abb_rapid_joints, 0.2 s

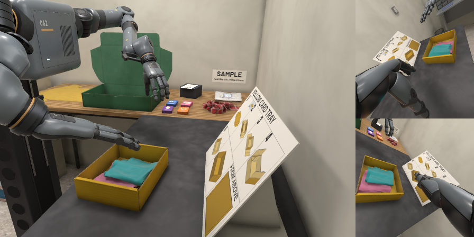R joints 101 122 -124 117 136 -34 -61, 436 -427 181, 10 8 -99, 74 66 13, 28, tips 58 103 74, 33 143 97, 6 153 101, -22 144 97. L joints 65 90 -90 144 44 -29 39, 433 113 184, 5 -6 -100, -62 78 -8, 96, tips 17 13 122, 29 -104 124, 6 -107 124, -18 -107 121. Torso joints 704. Base. Camera 680 -813 444, -14 92 -35, 99 16 1
T_ROB_R: MoveAbsJ [100.9,122.0,-124.3,117.1,136.1,-34.2,-61.3], vmax, fine, tool0;
T_ROB_R: g_MoveTo 28.1;
T_ROB_R: Set_thumb [58.1,103.1,73.7];
T_ROB_R: Set_index [33.3,142.7,96.6];
T_ROB_R: Set_middle [5.6,152.7,101.4];
T_ROB_R: Set_ring [-21.9,144.3,96.9];
T_ROB_L: MoveAbsJ [64.6,90.5,-89.7,144.2,44.0,-29.0,39.5], vmax, fine, tool0;
T_ROB_L: g_MoveTo 96.0;
T_ROB_L: Set_thumb [16.8,13.3,121.7];
T_ROB_L: Set_index [28.9,-104.3,124.1];
T_ROB_L: Set_middle [5.6,-106.9,124.2];
T_ROB_L: Set_ring [-18.0,-106.9,120.8];
Set_torso [703.9];
Set_base [0.0,0.0,0.0];

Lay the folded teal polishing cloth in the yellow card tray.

T_ROB_R: MoveAbsJ [100.9,122.1,-124.2,117.3,135.8,-34.2,-61.1], vmax, fine, tool0;
T_ROB_R: g_MoveTo 28.2;
T_ROB_R: Set_index [33.1,142.3,96.8];
T_ROB_R: Set_middle [5.6,152.2,101.9];
T_ROB_R: Set_ring [-22.1,144.3,96.8];
T_ROB_L: MoveAbsJ [75.1,93.9,-103.5,144.2,38.5,-24.6,45.2], vmax, fine, tool0;
T_ROB_L: g_MoveTo 95.8;
T_ROB_L: Set_thumb [16.9,13.3,121.8];
T_ROB_L: Set_index [29.6,-106.2,123.8];
T_ROB_L: Set_middle [5.6,-107.2,124.1];
T_ROB_L: Set_ring [-17.5,-107.1,120.6];
Set_base [-0.1,0.1,0.0];
